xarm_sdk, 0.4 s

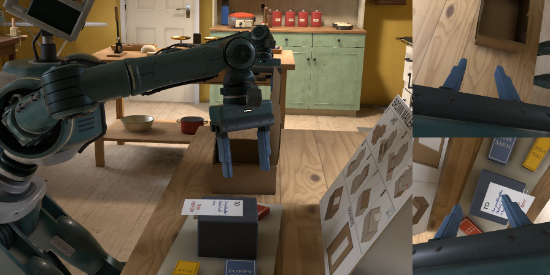R 518 -412 166, 11 -15 -98, -87 -49 -2, 69. L 585 222 170, -1 -64 -77, -100 1 1, 50. Base. Camera 478 -1391 500, -3 96 -27, 100 4 1
right.set_servo_cartesian([517.8, -412.2, 165.6, -178.7, -10.8, -60.9])
right.set_gripper_position(536)
left.set_servo_cartesian([584.9, 221.6, 169.6, 179.5, -39.8, -90.1])
left.set_gripper_position(384)
base.move(0.0, 0.0, 0.0)

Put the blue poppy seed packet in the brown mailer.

right.set_servo_cartesian([510.1, -509.3, 142.5, -179.0, -3.3, -82.5])
right.set_gripper_position(621)
left.set_servo_cartesian([585.4, 221.6, 169.5, 179.9, -39.4, -90.1])
base.move(0.0, 0.3, 0.0)
